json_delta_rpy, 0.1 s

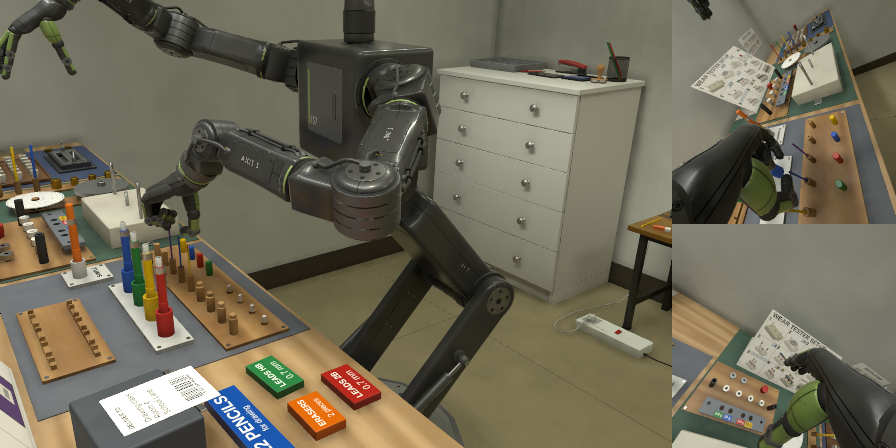R 606 -233 355, 0 0 -100, 100 0 0, 96, tips 15 -12 123, 21 106 124, 4 106 125, -13 107 122, -28 104 102. L 435 80 93, 4 -6 -100, -62 78 -7, 13, tips 17 -27 106, 18 -67 108, 6 -43 74, -10 -40 66, -21 -39 59. Base. Camera 629 1128 505, -41 -84 -36, -90 44 0

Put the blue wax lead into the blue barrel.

{"right": {"position": {"x": -0.2, "y": 0.5, "z": 0.2}}, "left": {"position": {"x": -0.1, "y": 0.5, "z": -0.5}, "grip": 0.14}}
